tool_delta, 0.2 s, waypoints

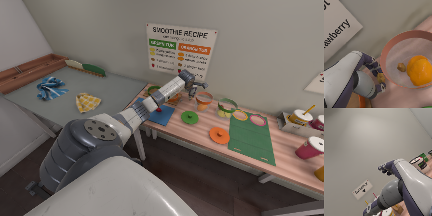R 564 244 -97, 6 2 100, 93 -36 -5, 96, tips 15 -12 123, 21 106 124, 4 106 125, -13 107 122, -28 104 102. L 198 547 651, 3 100 -2, -49 -1 -87, 22, tips 15 -28 124, 24 -65 125, 6 -66 125, -10 -43 56, -22 -42 51. Base. Head 48 45. Camera 599, 0 71 71, 100 0 0

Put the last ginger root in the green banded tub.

R500500500 L500500501500500500486t501490497i499506498m500506498r500499500l500500500 B500500500
